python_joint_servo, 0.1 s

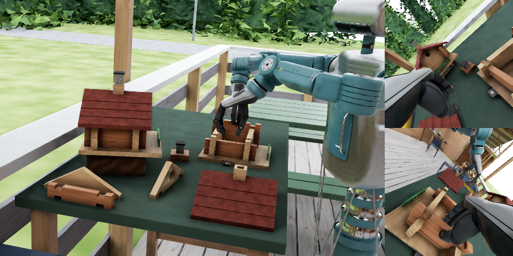R joints 95 49 -86 110 96 -53 -13, 477 -107 106, -1 3 -100, 31 95 3, 19, tips 14 28 125, 21 61 126, 3 62 125. L joints 105 48 -90 113 63 -70 58, 550 171 145, 1 0 -100, -98 20 -1, 28, tips 16 -25 125, 21 -68 125, 5 -68 125. Torso joints 253. Base. Camera 782 1443 497, -9 -96 -27, -99 7 8
right.servo_j([1.660, 0.847, -1.509, 1.922, 1.679, -0.931, -0.230])
right.gripper.move(0.019)
right.move_thumb(0.014, 0.028, 0.125)
right.move_index(0.021, 0.061, 0.126)
right.move_middle(0.003, 0.062, 0.125)
left.servo_j([1.825, 0.840, -1.576, 1.967, 1.099, -1.223, 1.018])
left.gripper.move(0.028)
left.move_thumb(0.016, -0.025, 0.125)
left.move_index(0.021, -0.068, 0.125)
left.move_middle(0.005, -0.068, 0.125)
torso.move(0.253)
base.move(0.000, 0.000, 0.000)

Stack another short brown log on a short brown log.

right.servo_j([1.733, 0.856, -1.484, 1.936, 1.724, -0.985, -0.184])
right.gripper.move(0.029)
right.move_thumb(0.015, 0.022, 0.124)
right.move_index(0.021, 0.070, 0.126)
right.move_middle(0.003, 0.069, 0.125)
left.servo_j([1.827, 0.840, -1.575, 1.968, 1.100, -1.225, 1.018])
left.move_thumb(0.016, -0.024, 0.124)
